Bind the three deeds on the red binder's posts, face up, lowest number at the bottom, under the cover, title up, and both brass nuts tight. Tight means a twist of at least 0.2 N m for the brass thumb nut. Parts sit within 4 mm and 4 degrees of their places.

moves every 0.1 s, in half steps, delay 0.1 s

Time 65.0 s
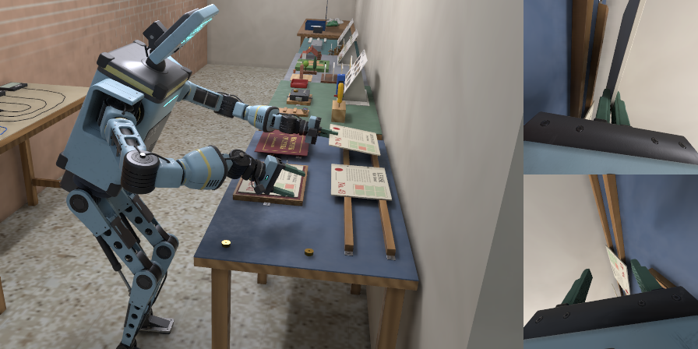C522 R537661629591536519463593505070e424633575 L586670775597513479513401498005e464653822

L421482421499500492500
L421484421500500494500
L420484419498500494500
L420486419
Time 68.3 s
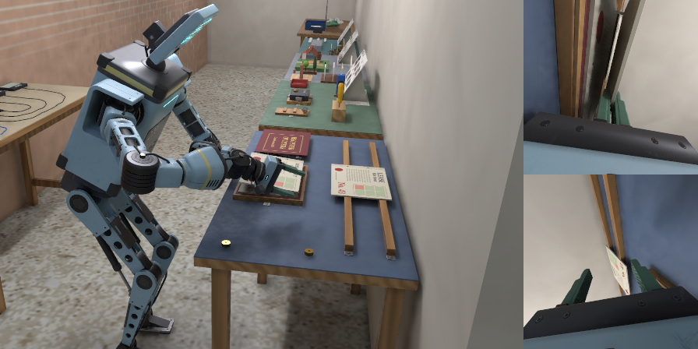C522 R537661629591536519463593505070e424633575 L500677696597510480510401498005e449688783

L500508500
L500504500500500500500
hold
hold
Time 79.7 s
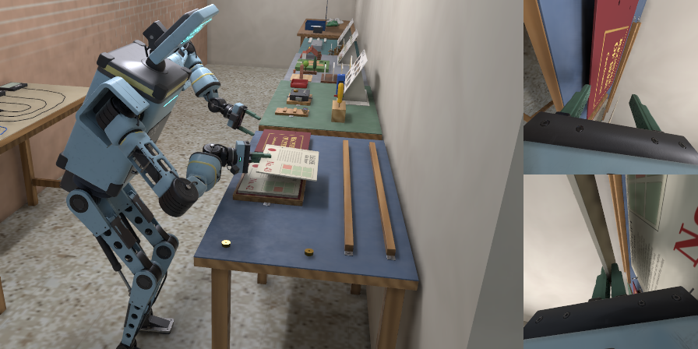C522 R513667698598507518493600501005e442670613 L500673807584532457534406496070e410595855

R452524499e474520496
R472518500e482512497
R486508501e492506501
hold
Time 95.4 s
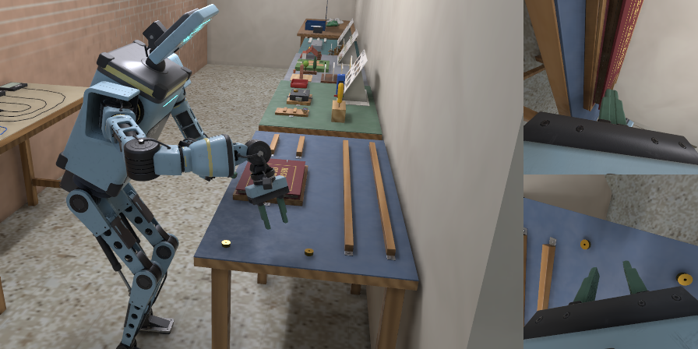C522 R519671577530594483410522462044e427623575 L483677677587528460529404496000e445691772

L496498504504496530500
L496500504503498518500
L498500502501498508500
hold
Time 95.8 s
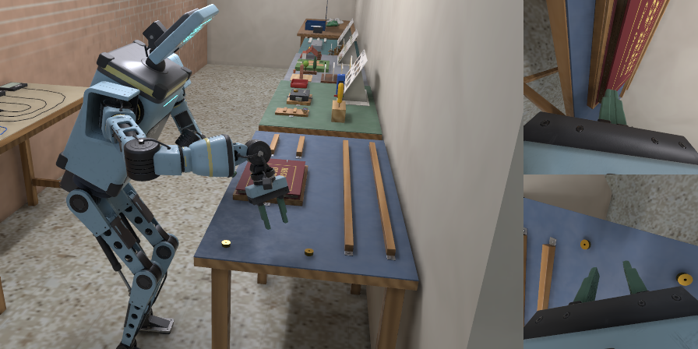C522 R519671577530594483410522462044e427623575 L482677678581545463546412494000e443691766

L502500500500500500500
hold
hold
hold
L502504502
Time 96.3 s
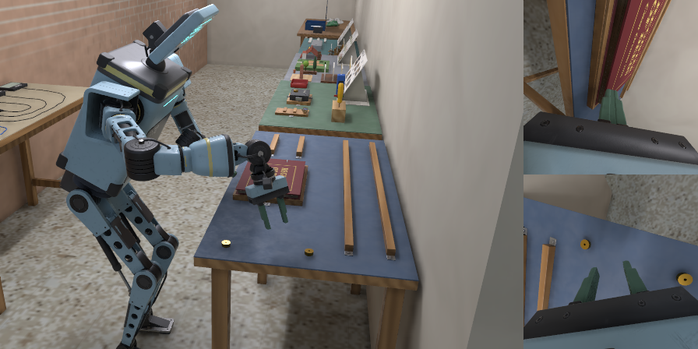C522 R519671577530594483410522462044e427623575 L483677678581545463547412494000e443691766

L506510504
L512516505
L516518507
L514512505
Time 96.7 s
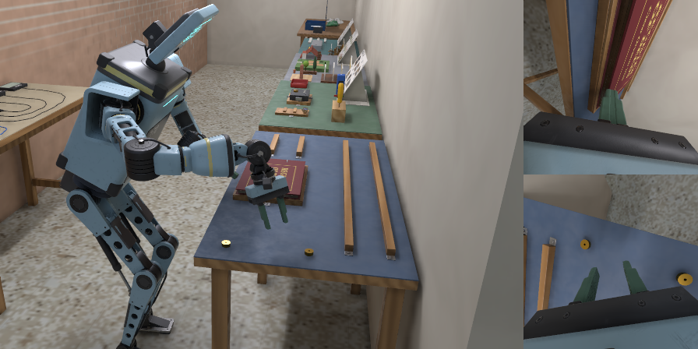C522 R519671577530594483410522462044e427623575 L485680679581545463546412494000e443691768

L510506505
L508502503
L506500502
L504500502
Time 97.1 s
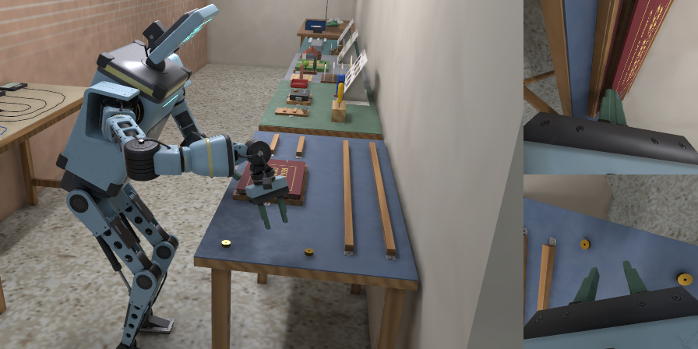C522 R519671577530594483410522462044e427623575 L487681680581545463546412494000e444691770

R500500500
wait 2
L496498500e506498502
L492494503
L491482511502500502500
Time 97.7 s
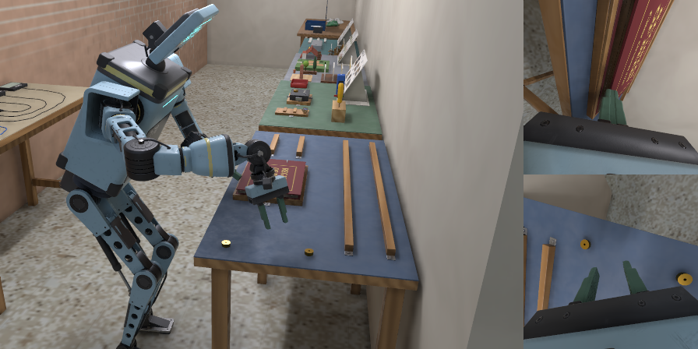C522 R519671577530594483410522462044e427623575 L487681680581545463546412494000e444691770

L493472522504500504540
L507464550506500506540
L523464577511498511539
L536470596513498515500
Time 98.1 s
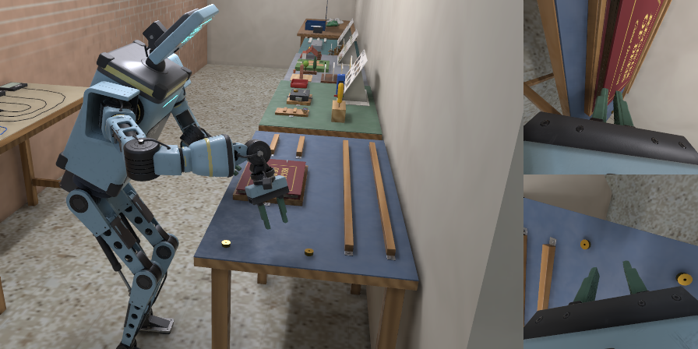C522 R519671577530594483410522463044e427623575 L486675686580548464549413491019e446690772

L543474603515498515500
L547478607515498515500
L547482609515496517500
L549484609515496517500
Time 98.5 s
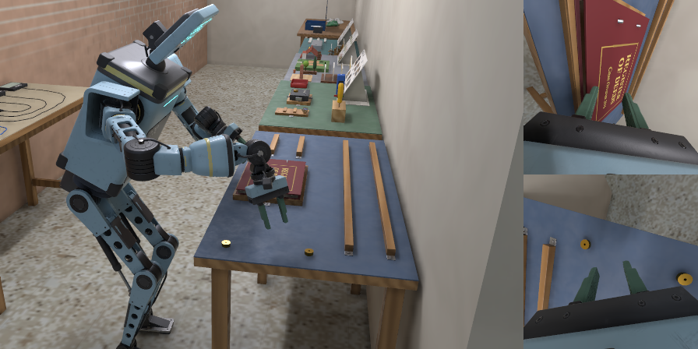C522 R519671577530594483410522462044e427623575 L496670708574560471558420483044e452686783

L551484607515498515500
L551488607515498515500
L553490609515496517500
L553490607515496517500e515452571
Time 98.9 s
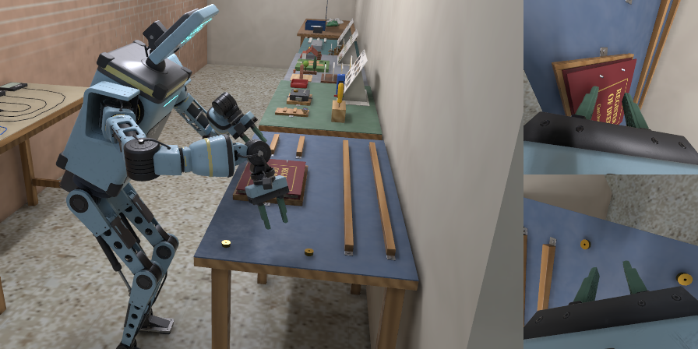C522 R519671577530594483410522462044e427623575 L507667731567572480567430475044e456679798

L553490607515498515500e518426595
L553490607515498515500e513410603
L551492609515496517500e504414588
L549492605515498515500
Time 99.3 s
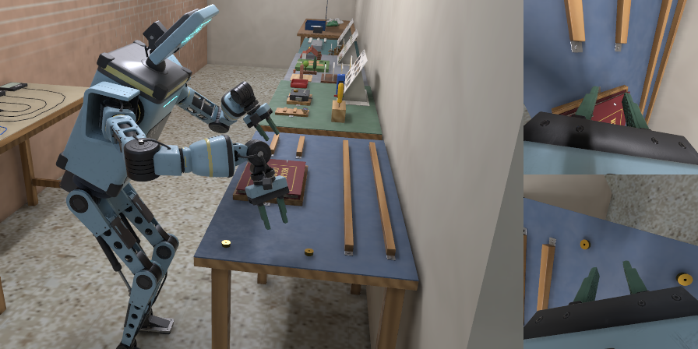C522 R519671577530594483410522462044e427624575 L519665754558581490576442469044e460664817

L547492599513498515500
L544492587511498513500
L537494576511498509500
L526494554509498507500
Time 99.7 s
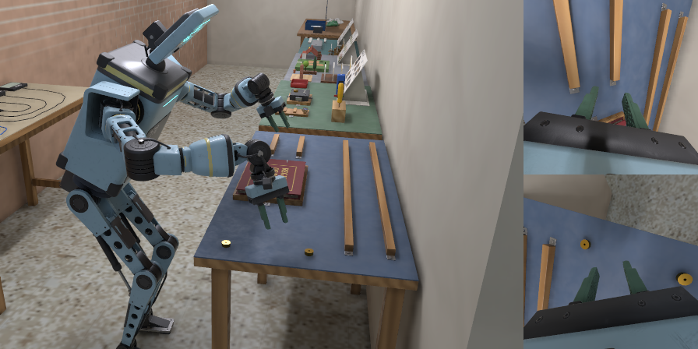C522 R519671577530594483410522462044e427623575 L530664775548588499582455465044e459653827

L516496533
L507498516502500502500
hold
L500500500
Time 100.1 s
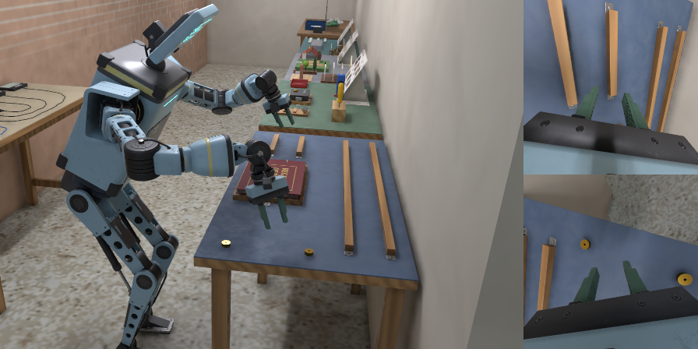C522 R519671577530594483410522462044e427623575 L534663784545589503584459464044e460650829

hold
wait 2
L500502498
hold
hold
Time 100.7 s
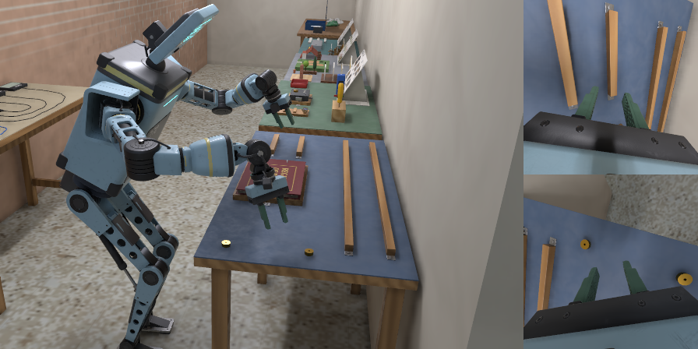C522 R519671577530594483410522462044e427623575 L534663784545589503584459464044e460650829

hold
B505499500
B517498500
B532497500
B543496500
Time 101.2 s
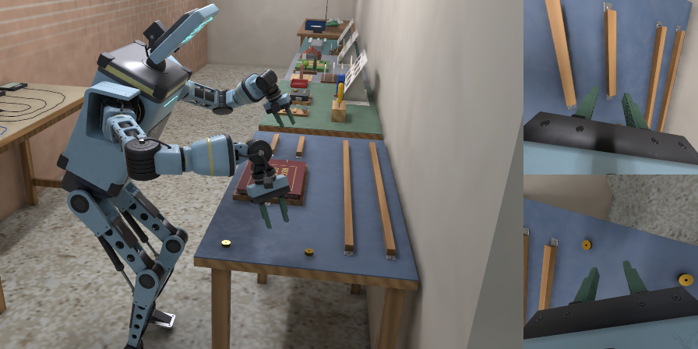C522 R521670577531594483410523462044e429623574 L536663783545589503584459464044e462650828

B545495501
B538496501
B523497500
R492494501500500498500
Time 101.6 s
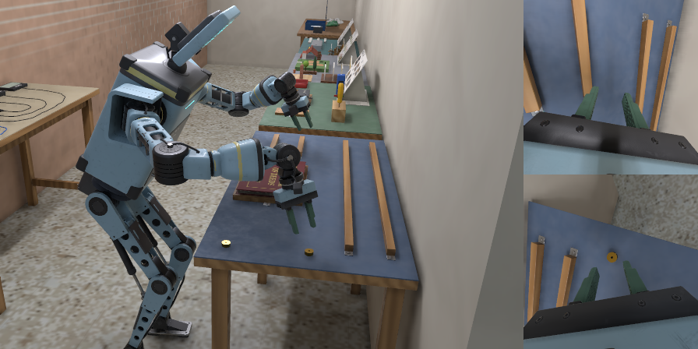C522 R541672573530594483410522462044e447623570 L555664779544590503584460464044e480650824

hold
hold
hold
hold
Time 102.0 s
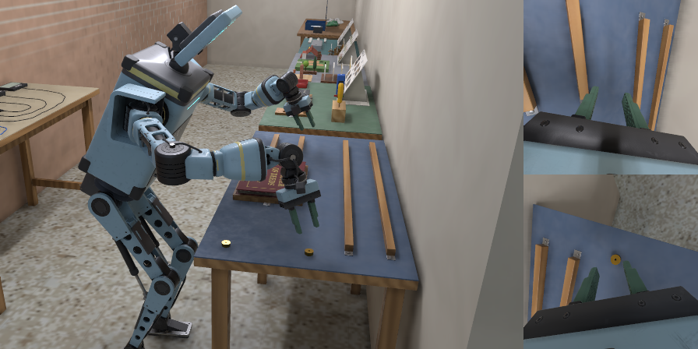C522 R541671572531594483410523462044e448623570 L555663778545589503584459464044e482650823

R502502500
hold
hold
hold
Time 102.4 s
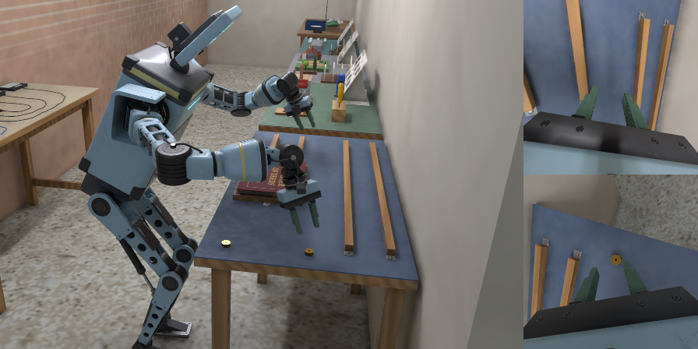C522 R541671572531594483410523462044e449623570 L556663778545589503584459464044e482650823

R502508500502500506500
R502518498507500512500
R504532498511500519500
R506542498514500527500
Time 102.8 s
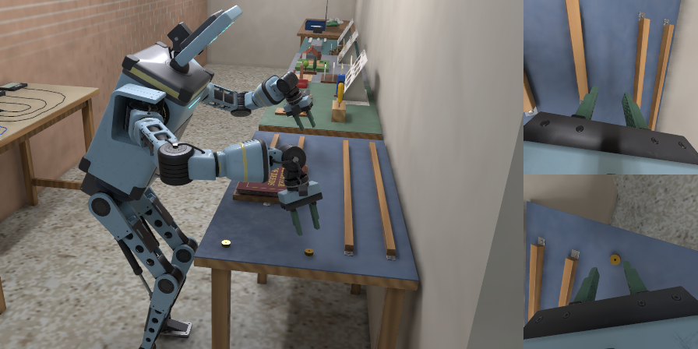C522 R541673572527595485409520463044e451624571 L556663778545589503584459464044e482650823

R506544498514500531500
R506544498514500529500
R504540500511500521500
R502536500507500514500
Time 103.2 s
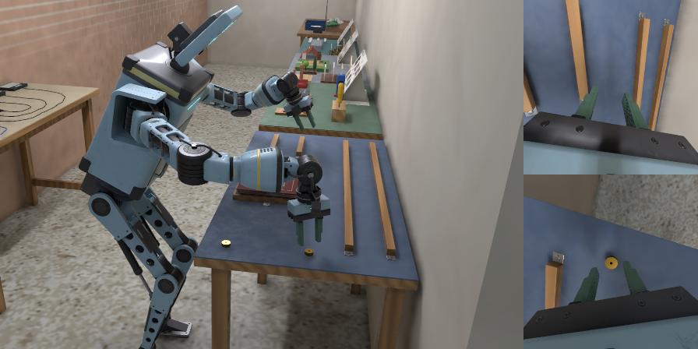C522 R543683571506600496407505464044e463626579 L556663778545589503584459464044e482650823

R500528498
R500522500500500502500
R500514500
hold
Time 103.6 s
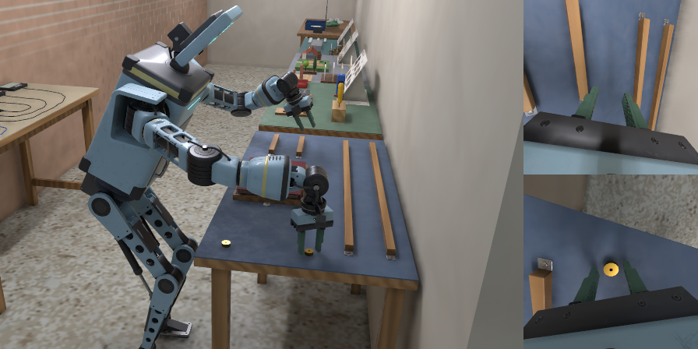C522 R543689571500600500407500464044e467629583 L556663778545589503584459464044e482650823

hold
hold
R500500498500500500460
R500500500500500500460
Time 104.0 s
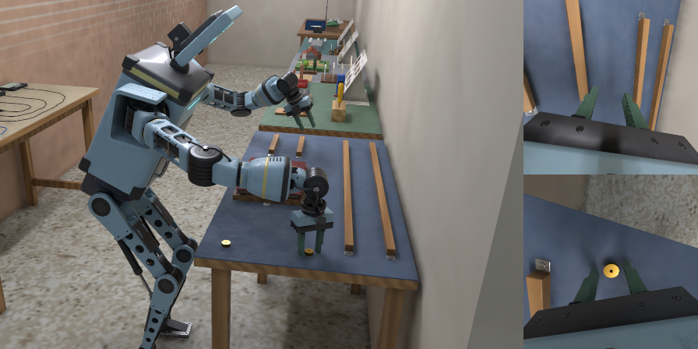C522 R543690571500600500407500464041e467629583 L556663778545589503584459464044e482650823

R500500500500500500466
R500500500
R500494500
R500482502
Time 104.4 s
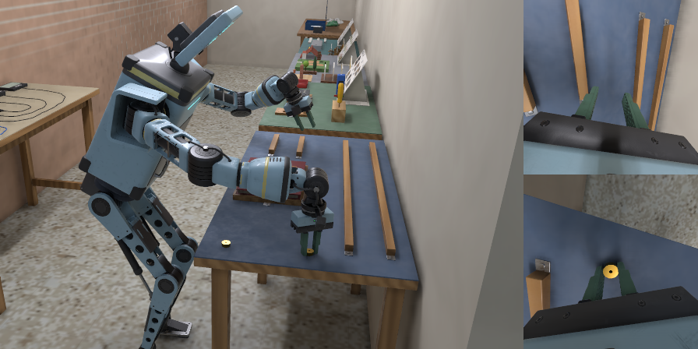C522 R543690571500600500407500464025e467629584 L556663778545589503584459464044e482650823

R497472516500494498500
R493466541498482494500
R488470567495470490500e468488470
R484478589493460486500e466490470
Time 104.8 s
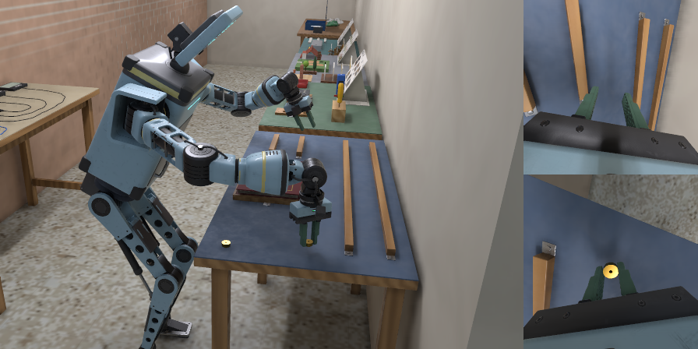C522 R542684577503600498410502456025e465628581 L556663778545589503584459464044e482650823

R483486605491454485500
R483488615489450481500
R482486621489446479500
R480486626491446479500
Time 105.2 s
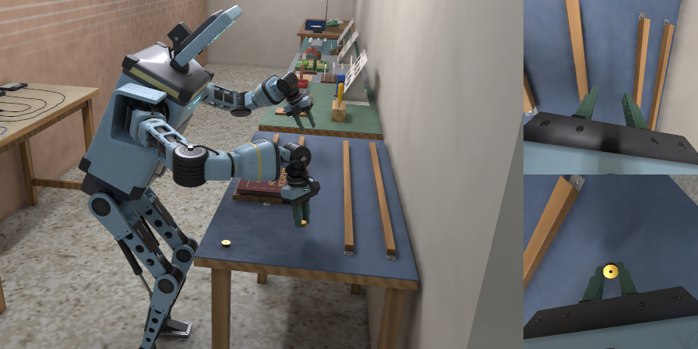C522 R539680600518598493432507427025e458627576 L556663778545589503584459464044e482650823

R480488626491446483500e511498507
R478488628491446489500
R478486628492446495500
R476488628492448499500
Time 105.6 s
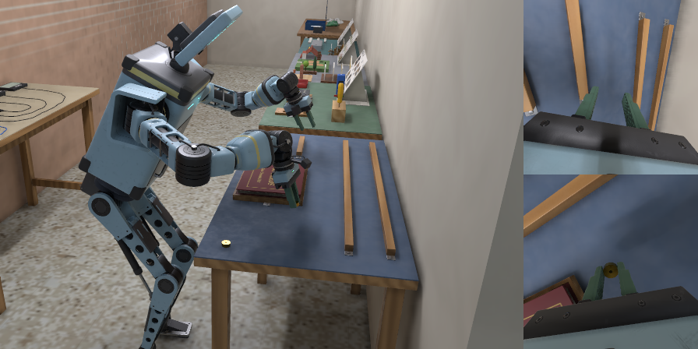C522 R534677628531595496468507406025e460627577 L556663778545589503584459464044e482650823

R476488628492448501500
R474488628492448501500e556492552
R474490626494446500500
R474490626494446502500
